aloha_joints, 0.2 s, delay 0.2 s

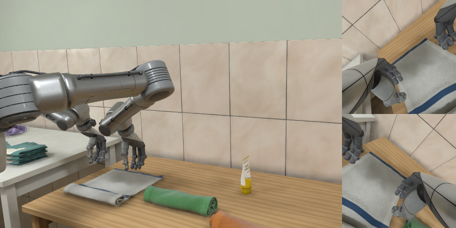R joints 84 45 -103 104 56 -57 93, 663 -104 106, -22 0 -98, 98 -1 -22, 31, tips 15 27 134, 25 74 135, 6 74 135, -11 75 131. L joints 78 43 -93 102 55 -64 86, 666 84 107, -23 0 -97, -97 2 23, 31, tips 15 -27 134, 25 -75 135, 6 -74 135, -12 -75 131. Torso joints 745. Base. Camera -472 -1025 592, 83 52 -19, 53 -85 -5
[1.360, 0.744, -1.623, 1.782, 0.966, -1.111, 1.507, 0.30, 0.015, -0.027, 0.134, 0.025, -0.075, 0.135, 0.006, -0.074, 0.135, -0.012, -0.075, 0.131, 1.472, 0.783, -1.799, 1.818, 0.984, -0.998, 1.619, 0.30, 0.015, 0.027, 0.134, 0.025, 0.074, 0.135, 0.006, 0.074, 0.135, -0.011, 0.075, 0.131, 0.745, 0.000, 0.000, 0.000]

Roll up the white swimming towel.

[1.359, 0.672, -1.612, 1.576, 0.955, -1.030, 1.395, 0.30, 0.015, -0.027, 0.134, 0.025, -0.075, 0.135, 0.007, -0.074, 0.135, -0.012, -0.076, 0.131, 1.471, 0.714, -1.801, 1.622, 0.990, -0.912, 1.516, 0.30, 0.015, 0.028, 0.134, 0.025, 0.074, 0.135, 0.006, 0.074, 0.135, -0.011, 0.075, 0.131, 0.737, 0.000, 0.000, 0.000]
